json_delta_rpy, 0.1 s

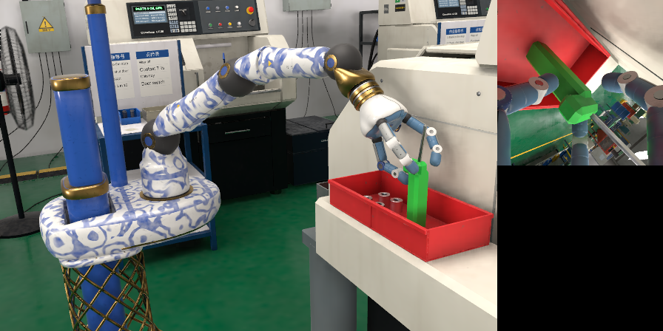R 374 -717 1113, 16 -70 -70, 16 -68 72, 50, tips 0 -33 147, 29 16 147, -29 16 147. Camera -183 -1373 1371, 33 90 -28, 93 -36 -6

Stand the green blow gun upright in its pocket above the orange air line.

{"arm": {"grip": 0.30, "thumb": {"thumb_x": 0.0, "thumb_y": 2.6, "thumb_z": 0.0}, "index": {"index_x": -2.6, "index_y": -1.7, "index_z": 0.1}, "middle": {"middle_x": 2.5, "middle_y": -1.7, "middle_z": 0.1}}}
